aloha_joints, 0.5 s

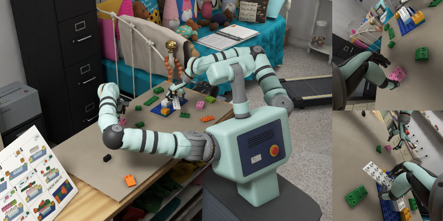R joints 136 50 -90 102 120 -55 34, 525 59 81, 0 0 -100, 46 89 0, 16, tips 14 20 91, 15 59 91, 5 38 53. L joints 102 96 -70 98 135 -70 2, 589 322 59, 0 0 -100, -73 68 0, 50, tips 13 -8 105, 20 -71 106, 6 -71 105. Torso joints 86. Base. Camera -896 1015 1092, 72 -46 -53, -54 -84 -1
[1.788, 1.678, -1.222, 1.717, 2.350, -1.221, 0.029, 0.62, 0.013, -0.008, 0.105, 0.020, -0.071, 0.106, 0.006, -0.071, 0.105, 2.365, 0.873, -1.575, 1.773, 2.101, -0.963, 0.593, 0.20, 0.014, 0.020, 0.091, 0.015, 0.059, 0.091, 0.005, 0.038, 0.053, 0.086, 0.000, 0.000, 0.000]

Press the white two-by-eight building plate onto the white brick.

[1.796, 1.682, -1.219, 1.719, 2.353, -1.229, 0.035, 0.62, 0.013, -0.007, 0.104, 0.021, -0.070, 0.106, 0.006, -0.071, 0.105, 2.564, 0.764, -1.835, 1.646, 1.964, -1.012, 1.231, 0.01, 0.015, 0.035, 0.085, 0.017, 0.044, 0.084, 0.005, 0.038, 0.053, 0.085, 0.000, 0.000, 0.000]
